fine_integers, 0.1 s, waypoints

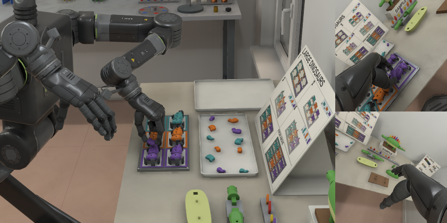R 356 -398 312, 0 0 -100, 100 0 0, 96, tips 15 -12 123, 21 106 124, 4 106 125, -13 107 122, -28 104 102. L 376 -16 65, 1 -3 -100, -99 14 -2, 12, tips 15 -28 124, 16 -66 125, 7 -44 71, -10 -41 63, -21 -40 57. Base. Camera 779 -1266 827, -24 86 -46, 97 25 -4
35623,-39824,31192,-22187,-22194,-14,9600,1496,-1203,12307,2111,10564,12424,396,10633,12533,-1254,10668,12163,-2814,10436,10223,37628,-1646,6522,20498,-23717,462,1193,1497,-2807,12397,1556,-6610,12522,661,-4391,7126,-977,-4101,6299,-2148,-3954,5669,0,0,0

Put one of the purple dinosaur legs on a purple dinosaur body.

35638,-39862,31178,-22208,-22200,14,9600,1492,-1200,12307,2112,10562,12425,393,10631,12533,-1256,10665,12164,-2816,10434,10224,37692,-1644,5568,20429,-23850,551,0,1510,-3127,12318,1491,-6425,12528,653,-4387,7170,-987,-4046,6437,-2122,-3946,5703,-1,-19,-1
